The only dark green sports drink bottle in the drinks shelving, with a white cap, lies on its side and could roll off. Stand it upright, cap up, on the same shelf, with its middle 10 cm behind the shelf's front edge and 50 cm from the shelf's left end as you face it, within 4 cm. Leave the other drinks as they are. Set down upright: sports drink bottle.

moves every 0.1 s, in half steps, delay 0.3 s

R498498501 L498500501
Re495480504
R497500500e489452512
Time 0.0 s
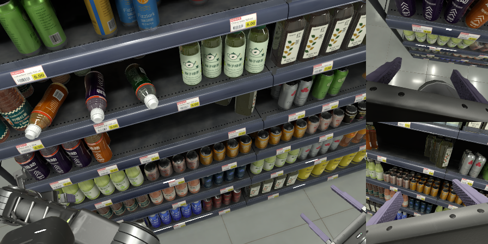C552 R582712335454528584575462554110e570689205 L377717341487591539598505521110e464645284

R497500500e484434518
Re482432523
Re482432528
Re480434535
Re479436541
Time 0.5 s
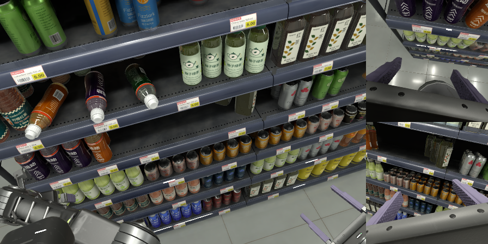C552 R582712335454528584575462554110e568680208 L377717341487591539598505521110e464645284

Re479440544 L497500500
R496498501500500500467e480446545
R478492511e477458532
R455482522500502503500e474468516
R433474532499502508500e469468510
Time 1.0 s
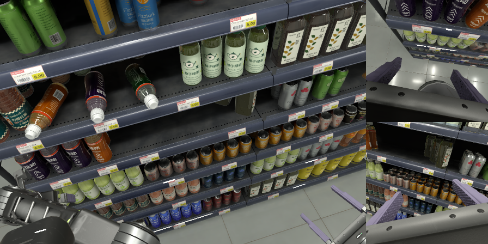C552 R582712335454528584575462554110e562662218 L377717341487591539598505521110e464645284

R418468540501502510500e466466510
R411468543499502508500e467470507
R411468543499502508500
R411466543501502510500
R411466543501504510500
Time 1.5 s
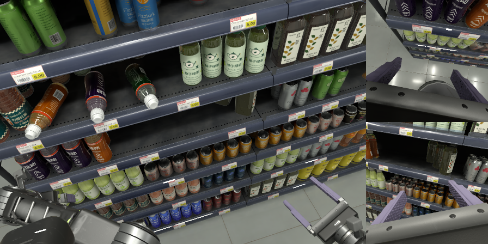C552 R566706343454525585578467553089e554652223 L377717341487591539598505522110e464645284

R413466542501504510500
R413466542501502510500
R411466543501502510500e510506502
R413468542501502510500e512504508
R413466542501502510500e513500518
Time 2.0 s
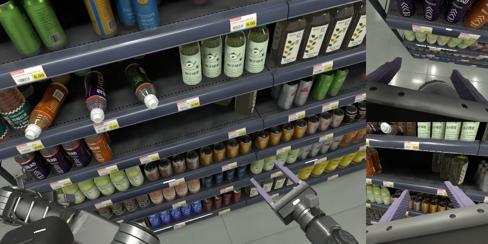C552 R542697355454522586583475550077e549649222 L377717341487591539598505521110e464645284

R414466543499504508500
R414466543499504508500
R411468543501502510500
R411466543501502510500
R414464543502504509500
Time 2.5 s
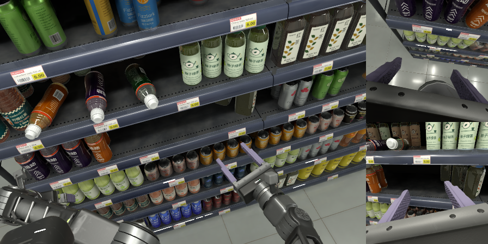C552 R518689366455519587586483548077e551649226 L377717341487591539598505521110e464645284

R414466543502504509500
R414466543501504510500
R414464543501502510500
R415466542501502510500
R420468541501504510500
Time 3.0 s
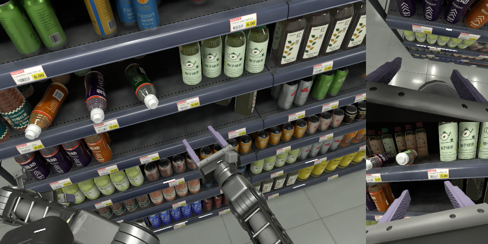C552 R493680378455515588588491546077e542640240 L377717342487591539598505521110e464645284

R426470536501504507500e432484534
R441476529501502507500
R457480520
R481488511
R494494502501500502500
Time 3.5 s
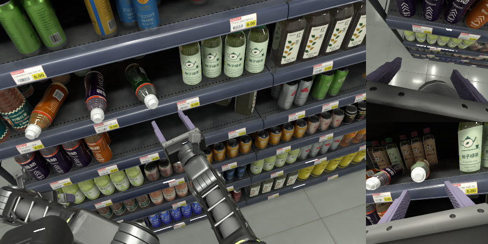C552 R471672389456512589590498544077e524633252 L377717342487591539598505522110e464645284

hold
hold
R502500499
hold
hold
R503498497
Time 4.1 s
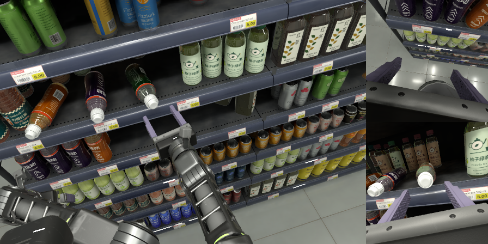C552 R466670391456511589590500544077e518633255 L377717342487591539598505521110e464645284

hold
R502500499
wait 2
R490496516504502502484
R478494536509502505500
R470494551514504507500
R470494554514504507500
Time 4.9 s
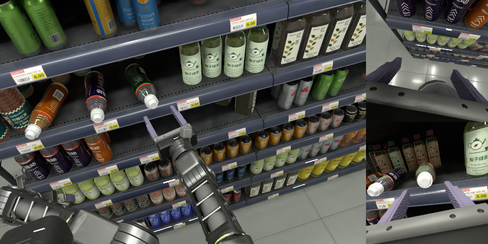C552 R467670391456511589590500544077e518633255 L377717342487591539598505521110e464645284

R476494543512502505500
R486496527508502504500
R496496511505502503500
hold
R502498499
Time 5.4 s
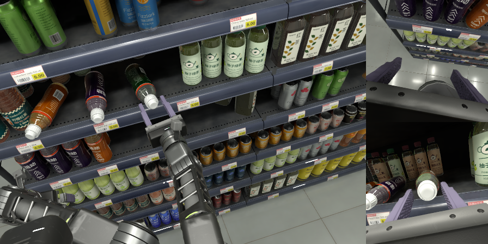C552 R460669404458499591591500542061e502634266 L377717342487591539598505521110e464645284

hold
R500500497500500500495
hold
R502498499
hold
R502498499500500500495
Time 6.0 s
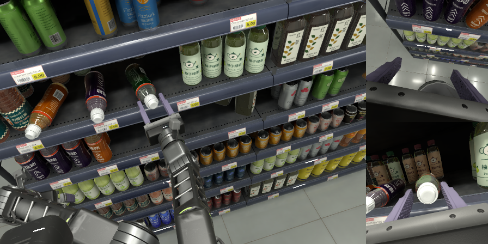C552 R459669405459497591591500541061e500635268 L377717342487591539598505521110e464645284

hold
R500500497500500500495
hold
R502498499500500500495
R502498499
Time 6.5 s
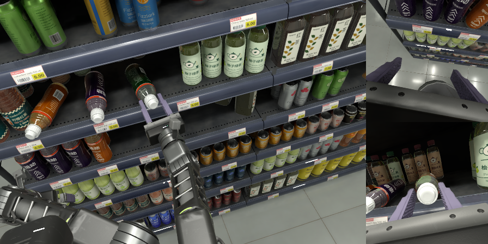C552 R459668405459497591591500541047e500635268 L377717342487591539598505521110e464645284

R500498497500500500495
hold
R500496497502500499495
R500480497506498500500
R502460496508498504500
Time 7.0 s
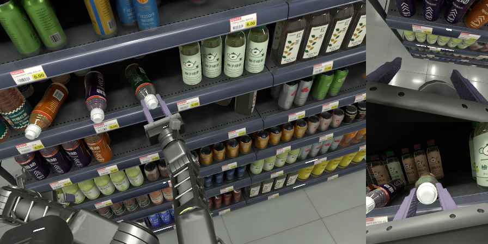C552 R459669405459497591591500541040e500635268 L377717342487591539598505521110e464645284

R503436495514500507500
R500418494521500509500
R498406494525498511500e496500495
R492400494525494511500e497500500
R479400497523490512500e496502508
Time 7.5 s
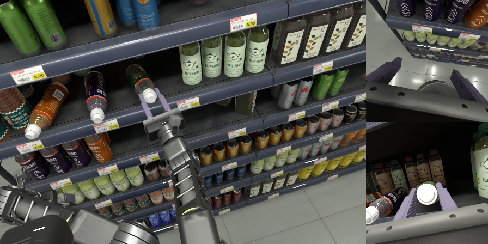C552 R459659405458489590591500542040e502634267 L377717342487591539598505521110e464645284

R469406503523486512500e489506525
R455428524523484512500e468518553
R445450546520482512500e452532577
R444470557513484510500e460538580
R450480555507488505500e482536572
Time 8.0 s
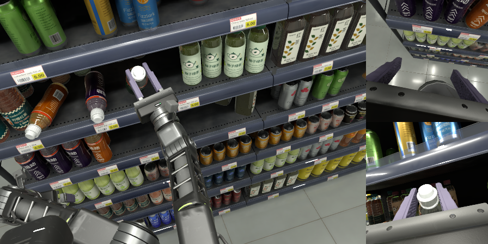C552 R453633406453466582587500549040e501635268 L377717342487591539598505521110e464645284

R462486548504492502500e492532559
R472488539501496502500e496528548
R482490528e501522536
R488488520e503516526
R496490508e502508514
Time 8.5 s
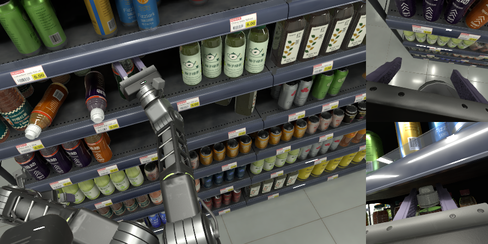C552 R440627421446457572580499560040e493644288 L377717342487591539598505521110e464645284

hold
R500496494500498500500
hold
hold
hold
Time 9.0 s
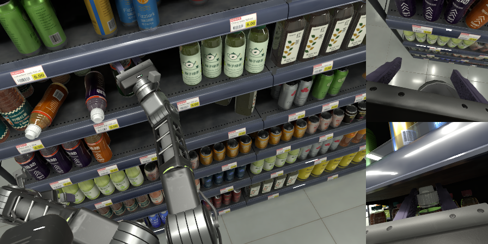C552 R437626425446457572580500560040e493647294 L377717342487591539598505521110e464645284

hold
R503492495
hold
hold
R500494494
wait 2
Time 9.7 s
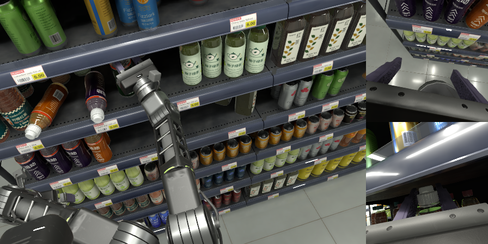C552 R437626425445457572580500560040e493647294 L377717342487591539598505521110e464645284

R500496497
R495498504497500497500
R493502511493500495500
R495504509493500495500
R497508505495502497500
R498508501
R500508497499500498500
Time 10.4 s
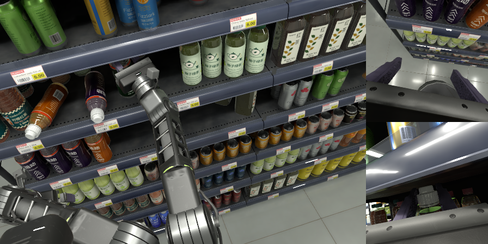C552 R436627427444461573580500560040e493648294 L377717342487591539598505521110e464645284

hold
hold
hold
R502496499501500502500
hold
R502496496
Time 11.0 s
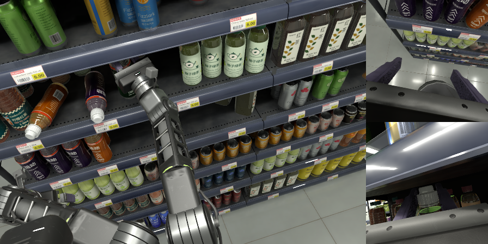C552 R436628427444463574580499560040e493648294 L377717342487591539598505521110e464645284

hold
hold
R500496497500500500500
hold
R502496496501500502500
hold
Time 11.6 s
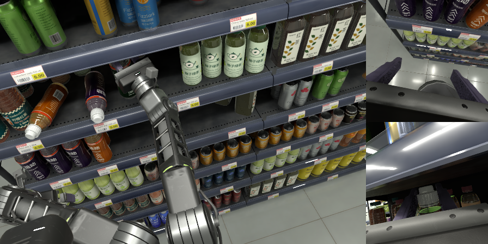C552 R436628427444463574580499560040e493648295 L377717342487591539598505521110e464645284

hold
hold
R502498496500500500531
hold
hold
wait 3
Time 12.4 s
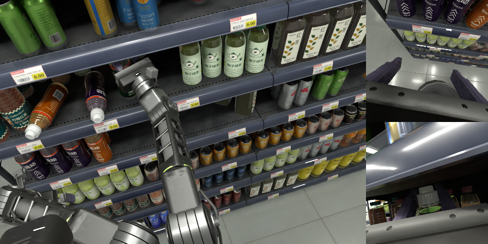C552 R436628427444463574580499560040e493648295 L377717342487591539598505521110e464645284

hold
hold
R505500493
R515508480497500500500
R528516461
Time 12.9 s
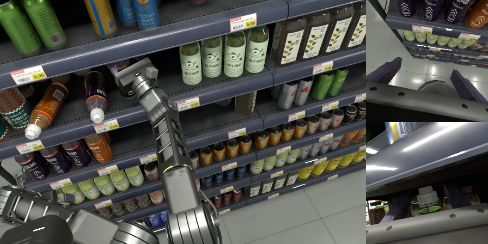C552 R436628427444462574580499560071e493648295 L377717342487591539598505521110e464645284

R545516439499500498500
R555514425
R560512419
R557512421500498500500
R547510432e541478443
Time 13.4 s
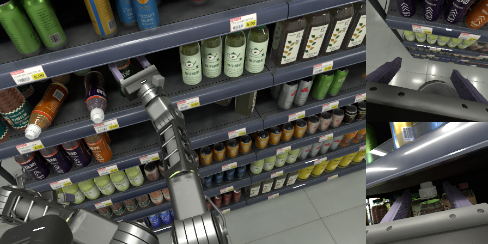C552 R442631420444464575580500560071e498642287 L377717342487591539598505521110e464645284

R536506449
R519504473
R505500491500500500500
hold
hold
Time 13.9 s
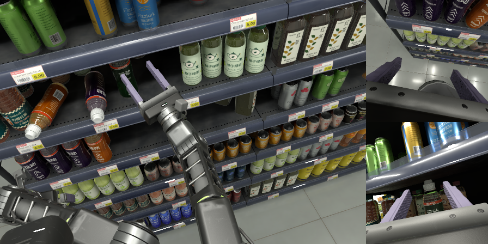C552 R455634401444464575580500560071e510635271 L377717342487591539598505521110e464645284

hold
hold
R500500500
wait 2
R502498499
hold
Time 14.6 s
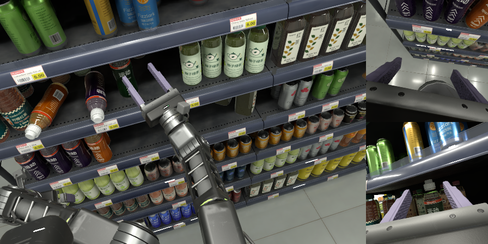C552 R456635400444464575580500560071e511635270 L377717342487591539598505521110e464645284

hold
hold
hold
hold
hold
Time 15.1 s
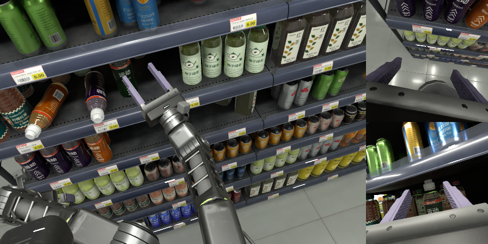C552 R456635401444464575580500560071e511635271 L377717342487591539598505521110e464645284

hold
hold
hold
hold
hold
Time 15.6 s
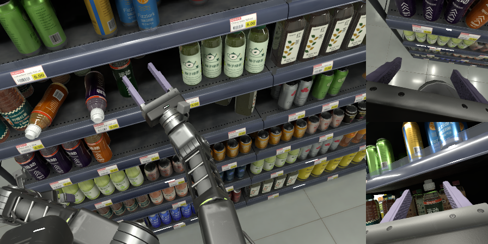C552 R456635401444464575580500560071e510635271 L377717342487591539598505521110e464645284

done
